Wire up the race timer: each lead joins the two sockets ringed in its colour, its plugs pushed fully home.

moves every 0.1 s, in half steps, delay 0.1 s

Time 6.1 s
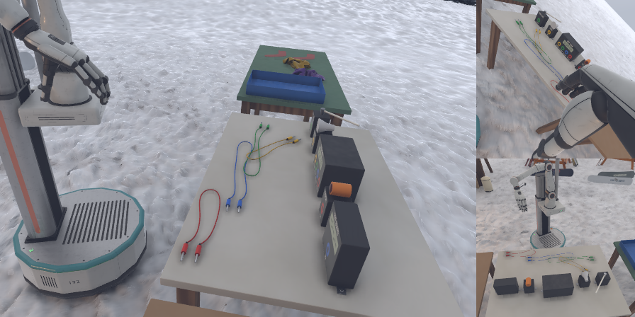C530 R386591476500600500597500522137t521485675i530648677m506649678r482650673l460647646e334500561

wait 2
B501499499
B503498498
R502500501 B504497498
B505496498
B506495497
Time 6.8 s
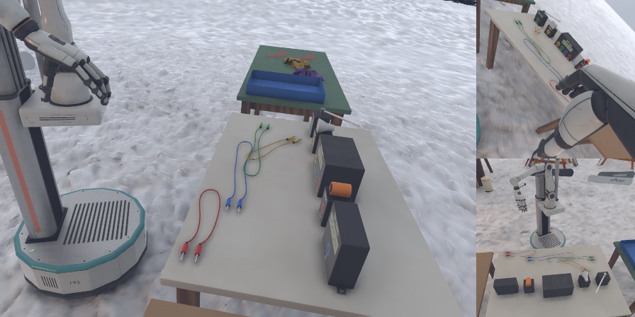C530 R387591475500600500598500522137t521485675i530648677m506649678r482650673l460647646e335500560

B507495496
B508495496
B508494495
B508494495
B508494496
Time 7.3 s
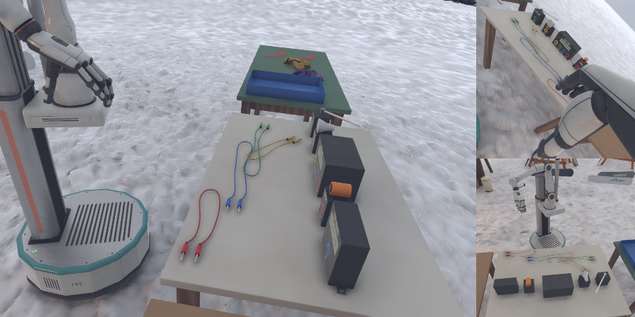C530 R390591472500600500598500520137t521485675i530648677m506649678r482650673l460647646e340500558

B508495496
B507495496
B507495496
R499498502 B506496497
B505497498
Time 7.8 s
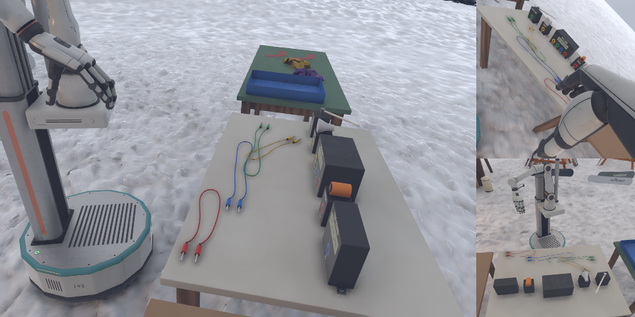C530 R393591469500600500598500519137t521485675i530648677m506649678r482650673l460647646e344500556

B503498498
B502498498
hold
hold
hold
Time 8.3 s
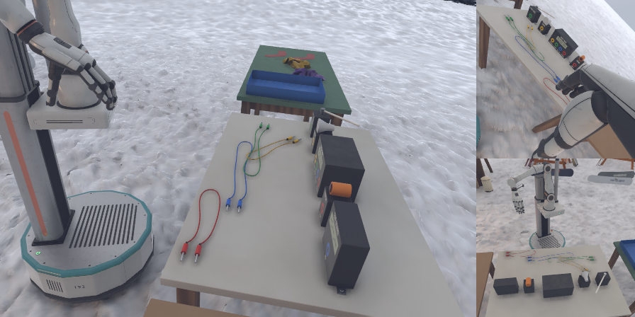C530 R394591468500600501598500518137t521485675i530648677m506649678r482650673l460647646e346500555

hold
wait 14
B501499499
B504493490
B511481475
B519468458
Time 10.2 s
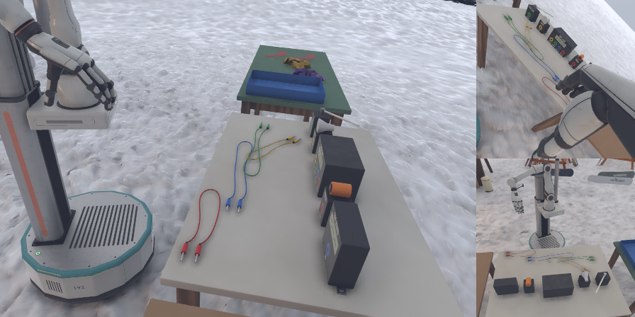C530 R393591465500600500599500516137t521485675i530648677m506649678r482650673l460647646e347500554

B525458445
B527453438
B527453438
B524456443
B519464453
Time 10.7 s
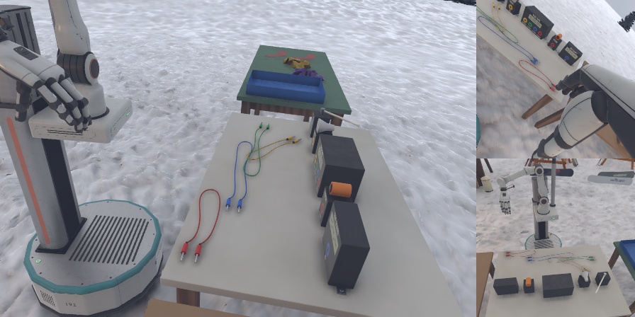C530 R388591432500600500600500495137t521484675i530648677m506649678r482650673l460647646e360500530

B512476468
B505489485
B505496497
B514497501
B527493501
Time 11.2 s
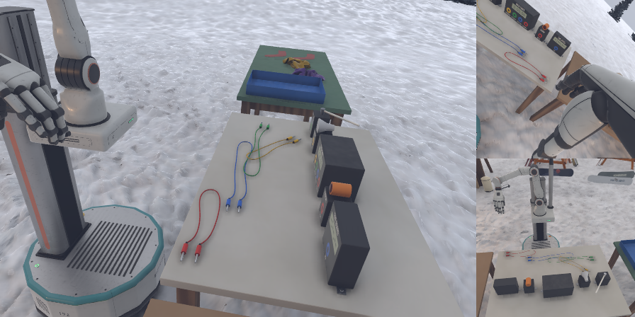C530 R384591420501600500599499487137t521484675i530648677m506649678r482650673l460647646e365500517

B538488500
B547485500
B554484500
B558483500
B560482500
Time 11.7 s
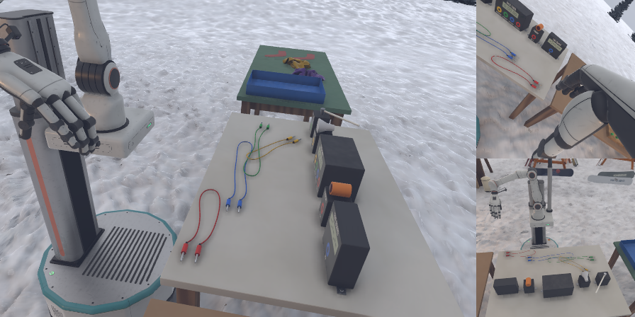C530 R408591409501600500599499487137t521484675i530648677m506649678r482650673l460647646e386500508

B561482500
B558483500
B554484500
B547486500
B539488500
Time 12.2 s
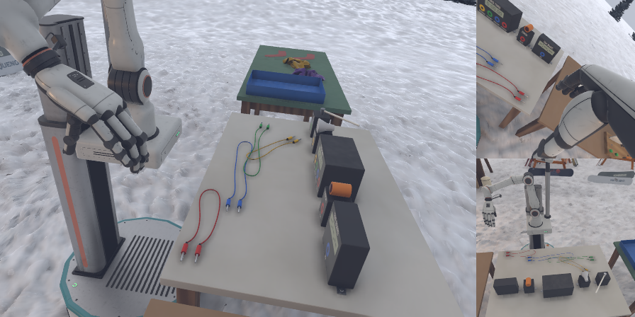C530 R438591395500600500599500487137t521484675i530648677m506649678r482650673l460647646e416500494

B530491500
B519494500
B508498500
hold
hold
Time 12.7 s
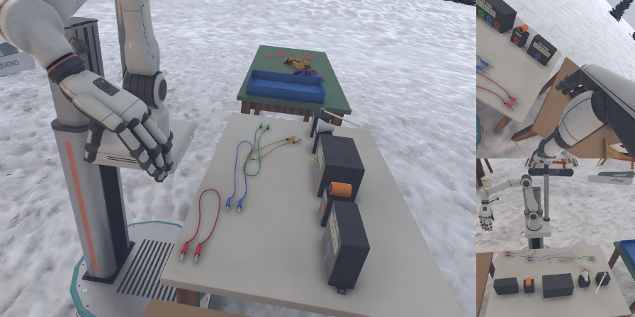C530 R449591390500600501599500487137t521484675i530648677m506649678r482650673l460647646e430500488

hold
hold
hold
Ri499500500m500491500r500498500
Ri496500500m500463493r500472500l501489505
Ri493500499m501428466r501427480l505450508
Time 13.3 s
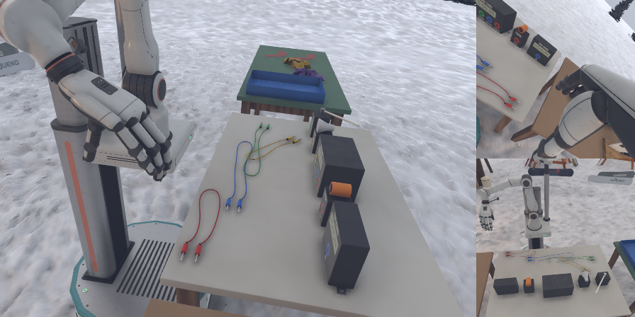C530 R449591390500600500599500487137t521484675i530649677m506647678r482649673l460647646e430500488

Ri493500499m503427436r503413438l510415480
Rm503456444r503443427l509424439
Rr503481450l507464438
Rm500497490r501499484l502496461
Rm500499492r500500497l500501491
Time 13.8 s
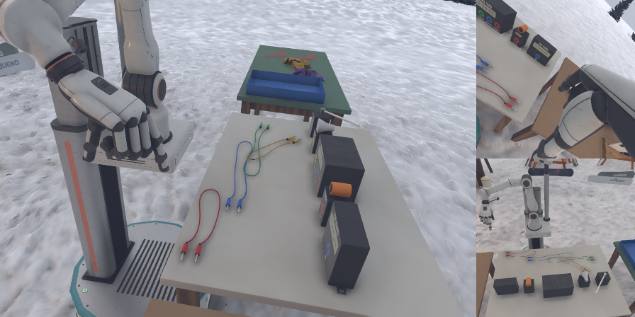C530 R449591390500600500599500487100t521484675i522648676m508563613r486557601l470554599e430500488

Rr500500497l501500497
Rr500500497l500500497
R504500505t500503501i500490502r500501495l500500496
R517504519t500508501i500485502l500500497
R535510536t500511501i500483501
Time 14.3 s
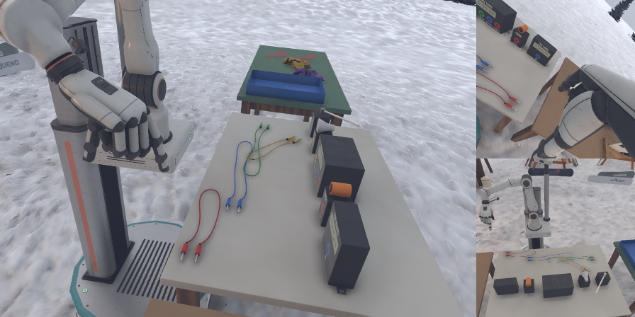C530 R449591391500600500599500487098t521485675i522646677m508562606r486556596l470555586e430500488

R552516553t500511500i500487500
R564520565501500503500t500512500i500488500
R574522575501502505500t500513500i500486500
R581526584502506508500t500513500i500487499
R585528588504508514500t500512500i500488492
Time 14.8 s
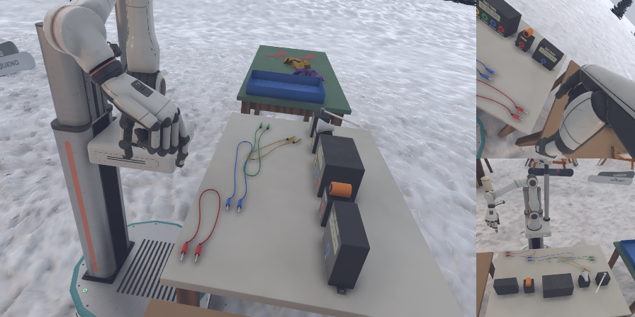C530 R463596405498600501599503486067t522503677i522621678m508562606r486557594l470555584e431500503

R585526588504508516500t500512500i501488483
R579526583506510517500t500510498i502488481
R575524578507510520500t500510492i502490487
R574524575508510523500t500510484i501490495
R573524574509510524500t501508484i501494499
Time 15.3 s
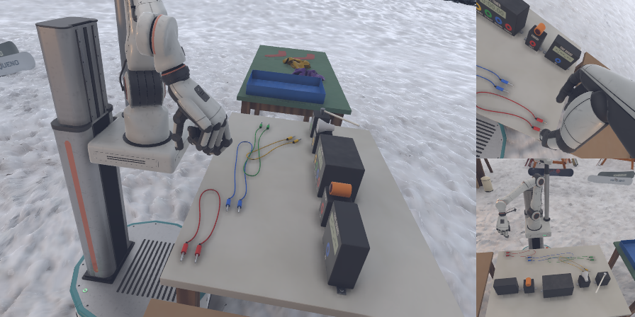C530 R486605431477597508594524477035t522524672i524598657m508562605r486557594l470555584e421502515

R570526575511512525500t501508486i500495500
R573526577512512528500t502510493i501496500
R576528581515512530500t501510496i500497500
R579530587515514530500t501508499
R578532589515514527500t501505500i500499500
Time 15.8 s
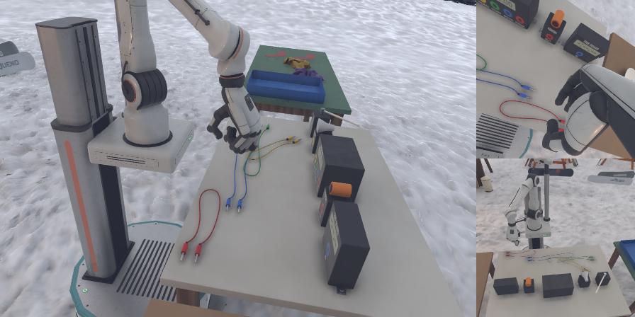C530 R502611452454587520582550472018t524538655i525592657m509562605r486557594l470555584e427500502

R575532590515514522500t500502500
R574532591513514517500t500502500
R573530590511514513500t500502498i501494498m500500499r500500499l500500499
R571530594509516508500t500499500i500499500m500500501r500499500l500500501
R569530593508516502500t500499500m500500501r500500501l500500501
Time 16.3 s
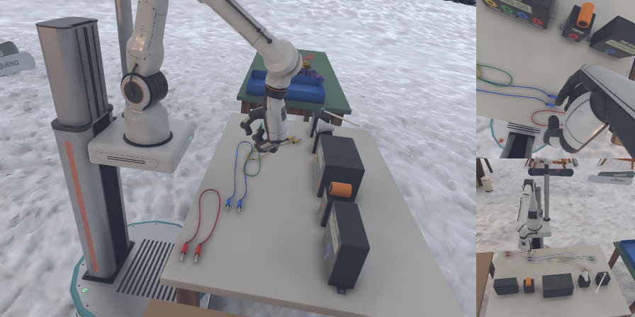C530 R522619478439572535565570469012t524543654i525590656m509562605r486557594l470555584e451502491

R564530592505516496500t500499501r500500501l500500501
R563530594501516491500
R561528598497516485500r500500499
R561528599495516481500
R556528599492516477500
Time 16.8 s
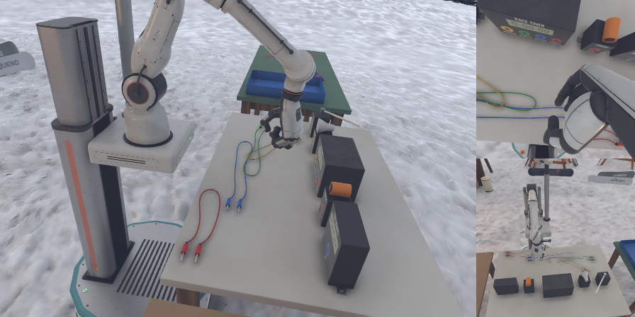C530 R541628505446572543562569462012t524542655i525590657m509561606r486557594l469555585e463506495

R552530602488516472500
R546528600486516469500
R538524594484514468500
R534522589485512470500
R528522583485510473500
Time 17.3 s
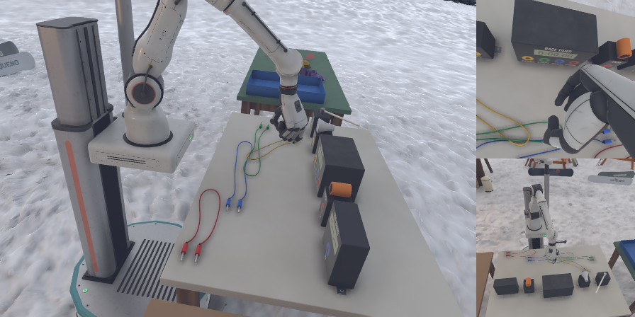C530 R555637533469587538569548446012t524542655i525590657m509562606r486557594l469555585e465507505

R525524581484510475500
R523524585484512475500
R524528595484512475500
R528532604484512475500
R531538610485512478500
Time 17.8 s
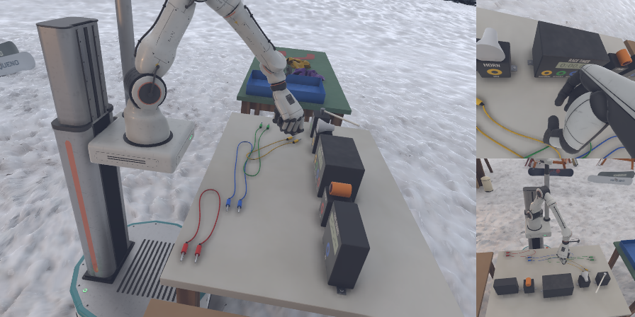C530 R564645557493597525572522434012t524542655i525590657m509562606r486557594l469555585e470511519

R531540610486510480500
R531542606490508485500
R531542599493506489500
R529542586496504491500
R526540571499502495500
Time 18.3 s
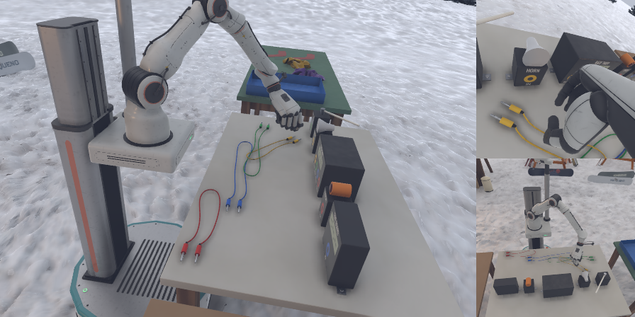C530 R573657586510599512567502426012t524542655i525590657m509562606r486557594l469555585e481530543

R523536548
R518532533
R510518515
R502504504
hold
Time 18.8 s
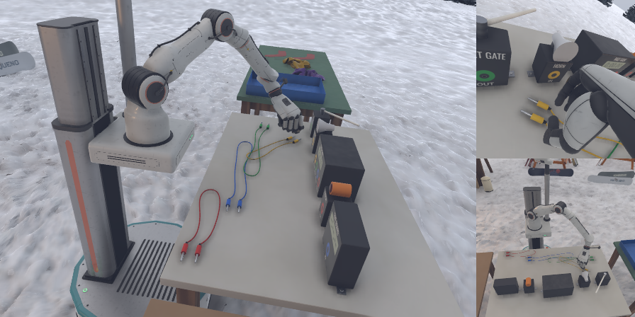C530 R578667600512599511567500425012t524542655i525590657m509562606r486557594l469555585e486544553

hold
R499496497
hold
R499496497
R498494496
R498494496
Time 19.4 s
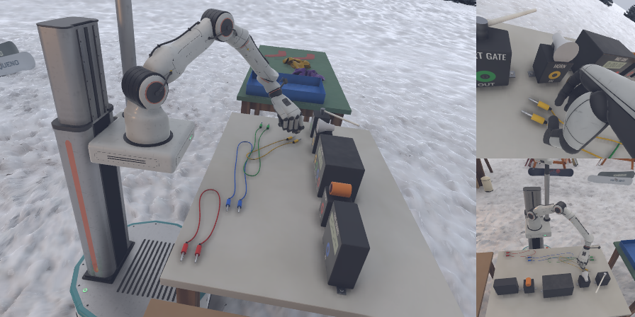C530 R579666600513599511567500426012t524542655i525590657m509562606r486557594l469555585e486544553

hold
hold
R499508502
R500518507
R503526511
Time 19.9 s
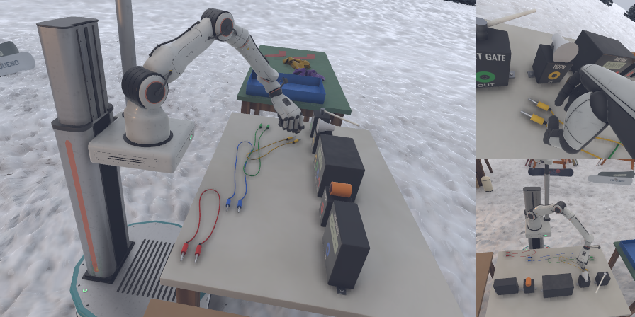C530 R579667600512599512567500426012t524542655i525590657m509562606r486557594l469555585e486544553

R505528512501498498500
R504530509
R503526506
R501522503
R499518502
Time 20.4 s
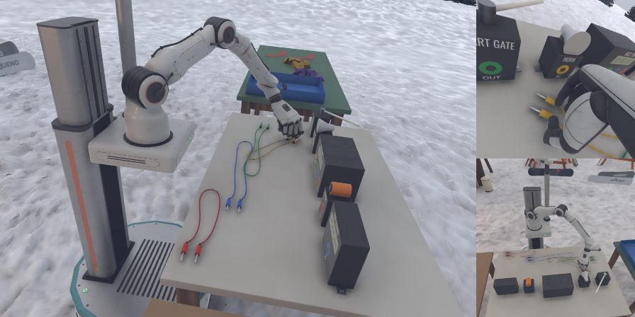C530 R580675603513599512567500426012t524542655i525590657m509562606r486557594l469555585e488551556

hold
R498500499
hold
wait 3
R496498500
hold
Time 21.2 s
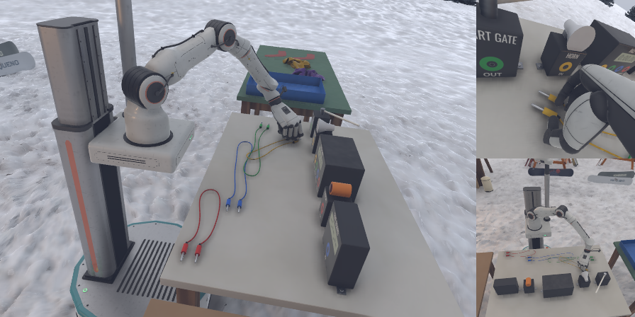C530 R580678603513598512567500426012t524542655i525590657m509562606r486557594l469555585e488553556

hold
hold
R498500499
R498502499
R498504499
R499502497
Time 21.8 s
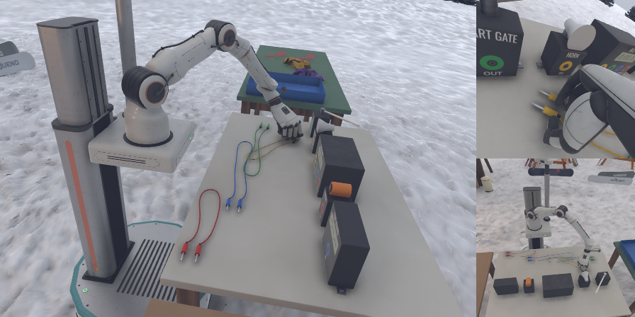C530 R580678603513598512567500426012t524542655i525590657m509562606r486557594l469555585e488554557

R498496499
hold
hold
hold
hold
hold
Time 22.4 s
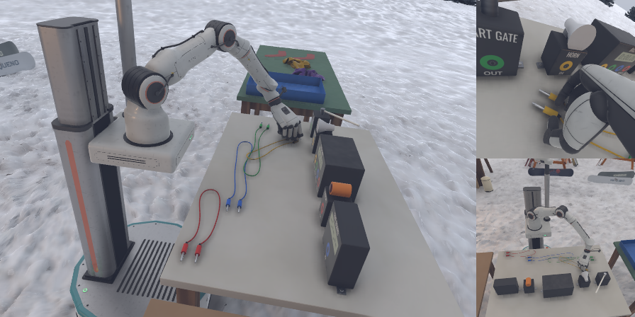C530 R580679603513598512567500426012t524542655i525590657m509562606r486557594l469555585e488554557

R495500501500498500500t500504500i500496500
R490500506t500505500i500495500
R488502509t500501500i500499500
R486502513t501507497i501493496m500500498r500501498l501500498
R485502514t502517492i503484491m500500495r500500496l501501496
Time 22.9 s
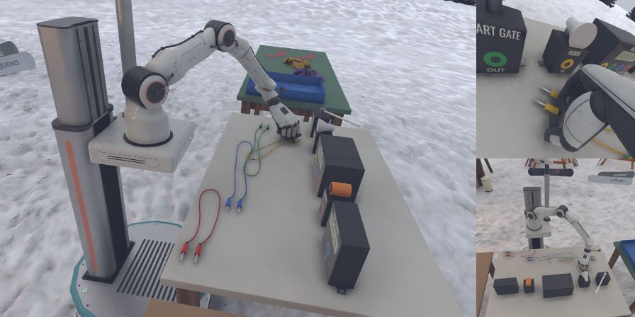C530 R578679605513598512568500427008t524546655i525587657m509561606r486557594l469555585e488554557

R486504513t503526487i505476486r500500496
R488504509i504480490m500500495r500500496l501501496
R491508504t501511496i501491497m500500495r500500496l501501496
R496510500t499489506i498510507m500500503r500500503l500500503
R500516496m500502505r500500503l499500504
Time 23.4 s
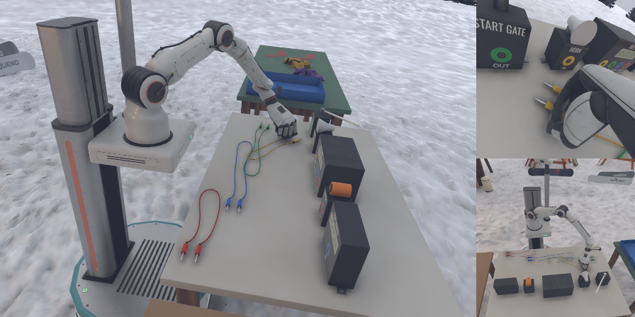C530 R576679608513598512568500427000t526559650i527575650m509561598r486557587l470557579e486555559

Ri498511506r500500503
Ri497511507m500500503r500500503l500499502
Ri497511508m500500502l501499501
Ri497512509m500499502l501499501
Ri497511510
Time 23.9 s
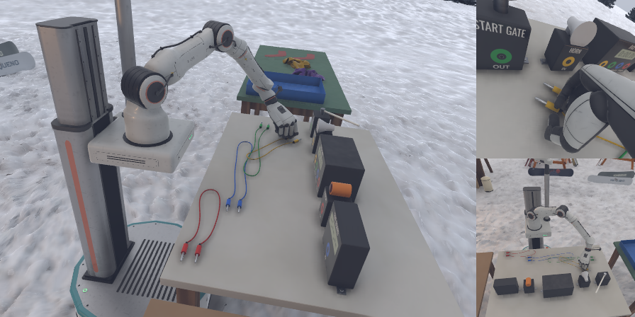C530 R576679608514598512568499427003t525548655i526581651m509562604r486557593l470556584e487555559

Ri497512510
R496516495t500496500i497516509
R496504495t500495500i497518509
R496486495i497518508
R496458491i497514506
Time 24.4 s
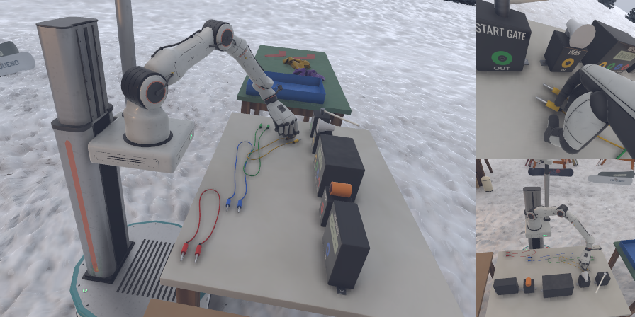C530 R576677608514598512568499427012t525544655i524593659m509562605r486557594l470555585e486554559

R493444484i498506501
R486454471i501492496
R481492461501502503500i502489495
R483522465i502490495
R489530475
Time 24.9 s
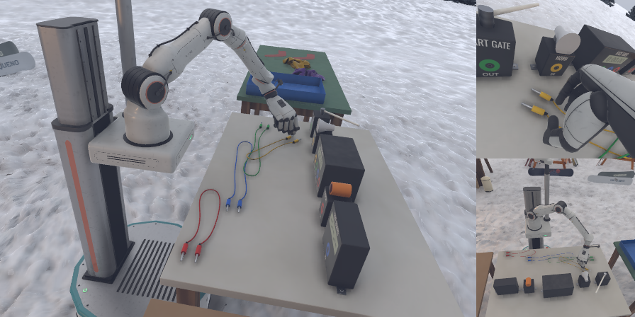C530 R573670602512599512567501426014t525542655i524594658m509562605r486557594l470555585e484544554

R494520487
hold
Ri500499500
hold
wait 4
R512500507500496500500t500503500i501496500
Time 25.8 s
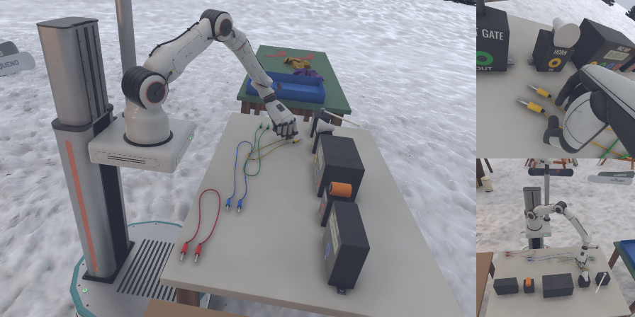C530 R572674600512599512567501426012t525543655i525591657m509562605r486557594l470555585e484545554

R525502517498492499500t500504500i501495500
R531504522499492497500t500504500
R531506522501492498500t500502499i500497499
R519512515501494498500t501511495i502489495m500500497r500501497l500501498
R503520506t500499500i500499500m500500501r499500500l501500500
